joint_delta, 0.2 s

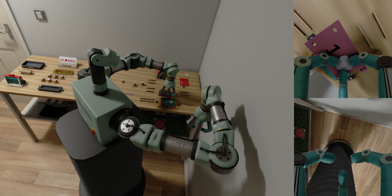R joints 112 66 -94 119 -117 123 -17, 394 -334 230, 0 1 -100, -87 -49 -1, 36, tips 0 -26 133, 23 13 133, -23 13 133. L joints 83 15 -88 71 -130 107 59, 584 74 58, -1 0 -100, 79 61 0, 24, tips 0 21 133, 16 -9 133, -18 -10 133. Torso joints 328. Base. Camera -212 -601 990, 47 55 -69, 78 -62 5

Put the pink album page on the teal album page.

R500499501501501500501501t500500500i500500500m500500500 L489409506410488489551485t500488492i485511488m516509488 B500500500
